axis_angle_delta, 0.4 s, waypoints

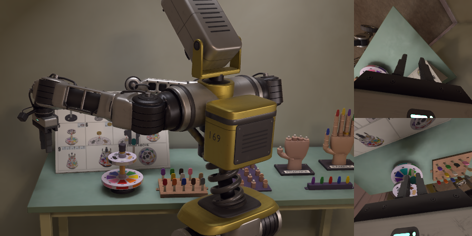R 474 7 153, -16 9 -98, -50 -87 0, 16. L 581 300 152, 0 0 -100, 100 3 0, 32. Base. Camera -931 851 774, 76 -57 -31, -59 -81 3

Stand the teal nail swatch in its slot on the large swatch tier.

right position: 0.7 4.4 -4.4; rotation: 0.13 -0.96 -0.26 0.5; gripper: 1.4
left position: 0.0 0.0 -0.1; rotation: -0.20 -0.39 -0.90 0.6
base: 0.0 0.0 0.0
